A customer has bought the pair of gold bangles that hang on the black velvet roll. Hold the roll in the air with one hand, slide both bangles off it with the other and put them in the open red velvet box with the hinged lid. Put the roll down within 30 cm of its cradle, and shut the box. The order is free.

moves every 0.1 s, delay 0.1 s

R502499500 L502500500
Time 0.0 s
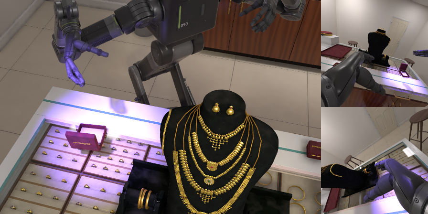C547 R451689467579540454442527423096t515488623i521606624m504606625r487607622l472604602e410731545 L586693538420554473483524596096t515512623i521394624m504394625r487393622l472396602e659730615

hold
Ri501500500r500489501l500498501
Ri502500500m501500500r500458494l502476507
Ri502500500m502500500r502437467l506446496
Rm502500500r503450448l507439468
Rl505462455
Rl501489465
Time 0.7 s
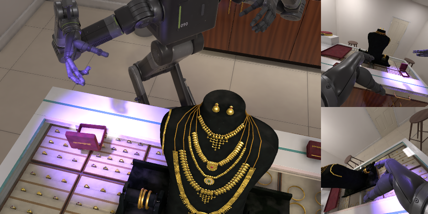C547 R451689467579540454442527423096t515488623i523606624m506606625r490540580l478541586e410731545 L586693538420554473483524596096t515512623i521394624m504394625r487393622l472396602e659730615

Rl500500486
Rr500500495l501500495
Rl501501496
Rr500501497l500501497 Li501500500r500511501l500502501
Li502500500m501500500r500542494l502524507
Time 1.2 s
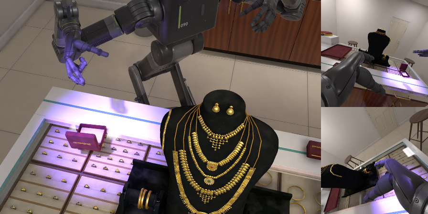C547 R451689467579540454442527423096t515488623i523606624m506606625r490540567l479539560e410731545 L586693538420554473483524596096t515512623i521394624m504394625r487393622l472396602e659730615

Li502500500m502500500r502563467l506554496
Lr503550448l507561468
Lr502523457l505538455
Ll501511465
Ll500500486
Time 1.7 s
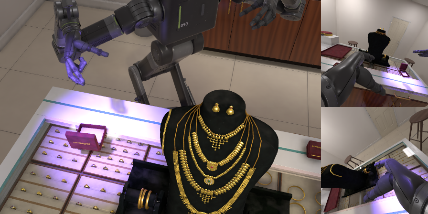C547 R451689467579540454442527423096t515488623i523606624m506606625r490540566l479539560e410731545 L586693538420554473483524596096t515512623i523394624m506394625r490460572l479463570e659730615

Ri500498501 Li500502501r500499495l500499494
R502501498498498501500t500506501i500491501m500494500 Lt500494501i500509501m500506500
R504503495496495502500t500511501i500486501m500488500 Lt500489501i500514501m500512500
R507508490491491504500t500511501i501488500m500488500 Lt500489501i501512500m500512500
R510512485487487506500t500512500i501491500m500488500 Lt500488500i501509500m500512500
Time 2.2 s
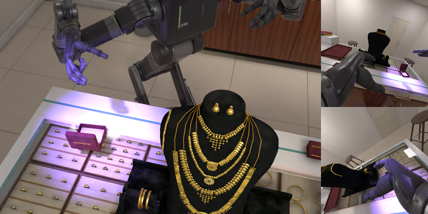C547 R451690466581539456445523420085t515496624i523593626m506598625r490540566l479539560e410733546 L586693538420554473483524596084t515504624i523407626m506403625r490460566l478461560e659730615

R512515481483483507500t500506500i500496500m500495500 Lt500494500i500504500m500505500
R513516479482481508500t500505500m500495500 Lt500495500m500505500
R513518479481480509500t500506500i500498500r500500499 Lt500494500i500503500l501500499
R513518479480480510500t500515500i500493500m500493499r500500497l500501498 Lt500485500i500507500m500507499r500500497l501500497
R513518480480479510500t500504500i500498500m500498500r500500499l501500500 Lt500496500i500502500m500502500r500500499l500500499
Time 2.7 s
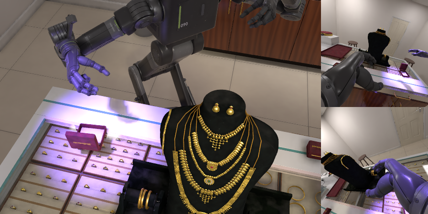C547 R457698457587540470471492405065t515507624i524587626m506588625r490541566l479539559e413741546 L586693538420554473483524596064t515493624i524414626m506412625r490460566l479461560e659730615

R513518480480479511500t500496500i500502500m500501500r500500501l500500501 Lt500504500i500498500m501499500r500500501l500500501
R513518481481480511500 Li500496500
R512518481481480511500 Lr500500501
R512518482481480512500
R512518483481480513500
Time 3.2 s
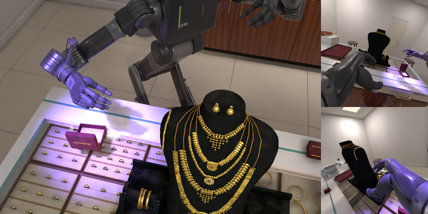C547 R462708447586549487510459409066t515507624i524587626m506588625r490540566l478539560e417740537 L586693538420554473483524596065t515493624i524413626m507413625r490460566l479461560e659730615

R512519484481480513500
R510518485481480514500e505479475
R509519486481480515500e504475475
R508519487482481515500
R508520488482482515500
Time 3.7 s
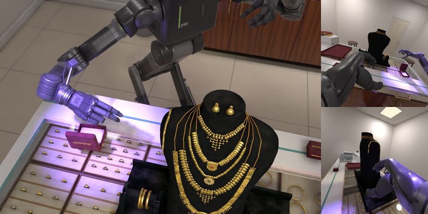C547 R466718440575567497550442436066t515506624i524587626m506588625r490540566l478539560e420731524 L586693538420554473483524596066t515494624i524413626m507413625r490460566l479461560e659730615

R507519490482482516500
R507518491482482517500
R507517491483482517500
R507515490483482518500
R508514491484482518500
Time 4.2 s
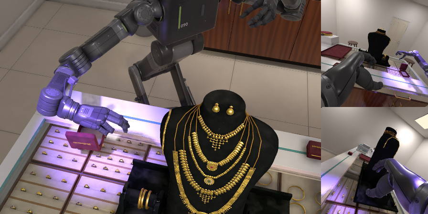C547 R468729435554584496580447473066t515506624i524587626m506588625r490540566l478539560e428724511 L586693538420554473483524596066t515494624i524413626m507413625r490460566l479461560e659730615

R508511491484482518500
R508509492484481518500
R507507492485481518500
R507505492485481518500
R507503492486482519500
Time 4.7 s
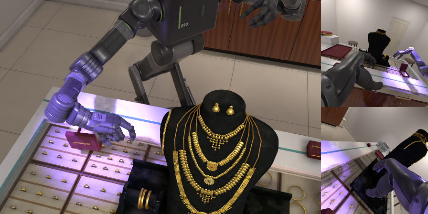C547 R470735429529595486595473513066t515506624i524587626m506588625r490540566l478539560e440719500 L586693538420554473483524596066t515494624i524413626m507413625r490460566l479461560e659730615

R507501492486482519500
R507500492486482520500
R508501491486482519500
R509502491486482520500
R510503490486482520500
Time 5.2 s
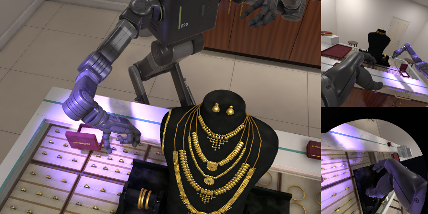C547 R472736424504595468589511545066t515506624i524587626m506588625r490540566l478539560e448714495 L586693538420554473483524596066t515494624i524413626m507413625r490460566l479461560e659730615

R510505489486482520500
R511507488486483520500
R513509487486483520500
R514510485486484520500
R514512484485484520500
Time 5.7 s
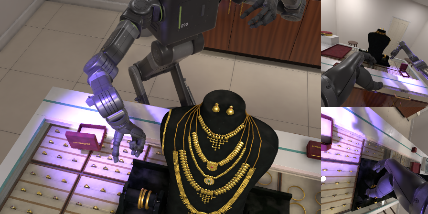C547 R477740416485583446561551561066t515506624i524587626m506588625r490540566l478539560e453714492 L586693538420554473483524596066t515494624i524413626m507413625r490460566l479461560e659730615

R515514483484484521500
R515515484485485520500
R514514485487487518500
R511510488490490513500
R508507492492492509500
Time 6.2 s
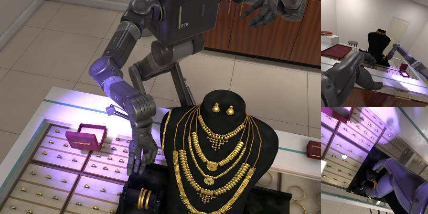C547 R483746407477560424523580556066t515506624i524587626m506588625r490540566l478539560e457718491 L586693538420553473483524596066t515494624i524413626m507413625r490460566l479461560e659730615

R503503496495495505500e499500500
R501501499498498503500e499497500
hold
hold
hold
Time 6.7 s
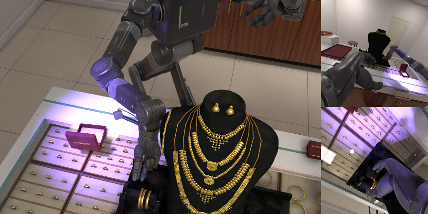C547 R485748404477555419515584553066t515506624i524587626m506588625r490540566l478539560e457718491 L586693538420553473483524596066t515494624i524413626m507413625r490460566l479461560e659730615

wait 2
R499497502 L500498502
L500498503
R499497502
R500498502
hold
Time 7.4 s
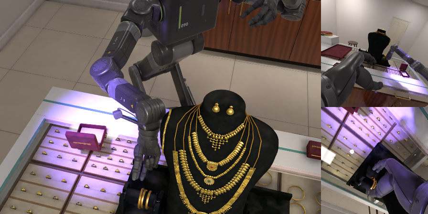C547 R485748405477555419515584553066t515506624i524587626m506588625r490540566l478539560e456718492 L586693538420553473483524596066t515494624i524413626m507413625r490460566l479461560e659730615

hold
R499501497t500503500i500498500m500497500
R499504492t500504500i500499500m500498500
R498508486t501514500i500494500m500494500r500500498l501500498
R498510482t500502500i500497500m500498500r500499500l501500500 L500499501
R497512481t500510499i500494499m500494499r500500499l500500499
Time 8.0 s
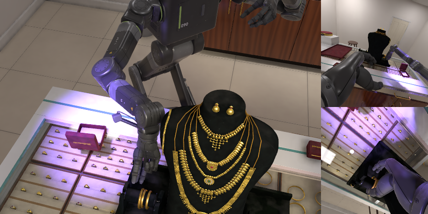C547 R484750401477555419515584553054t516514625i524583626m506583625r490540565l479539559e461718490 L586693538420553473483524596066t515494624i524413626m507413625r490460566l479461560e659730615

R497511481499499500500t499495500i500501500m500501500r500500501l500500501
R497508485m500501500
R499504490
R499501496500500500500
hold
